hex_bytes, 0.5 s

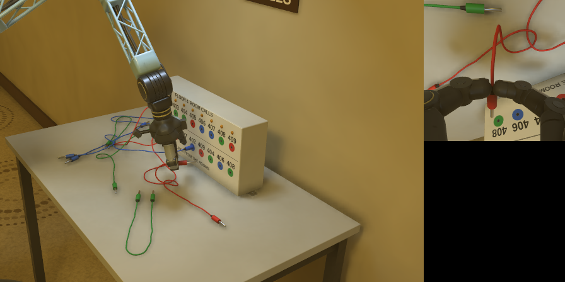R -93 773 1438, 21 97 7, -6 -6 100, 1, tips 0 -16 158, 30 121 161, 0 8 159, -30 123 159. Base. Camera 888, 1 43 90, 100 -3 0

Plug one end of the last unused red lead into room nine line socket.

90FBA59B16D48A12B1FFF800800800800800800800800800800800800800800800
